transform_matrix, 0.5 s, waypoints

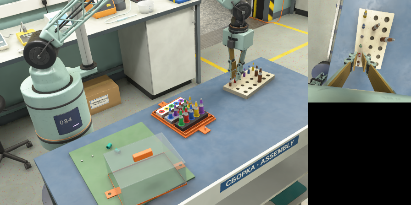R 453 789 67, 0 -1 -100, 98 18 -1, 19. Base. Camera 1498 -285 930, -72 41 -56, 54 83 -9
matrix: -0.177 0.984 -0.005 0.453 0.984 0.177 -0.008 0.789 -0.007 -0.006 -1.000 0.067; gripper: 0.019
base: 0.000 0.000 0.000

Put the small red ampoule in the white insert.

matrix: -0.177 0.984 -0.001 0.453 0.984 0.177 -0.001 0.790 -0.001 -0.001 -1.000 0.054
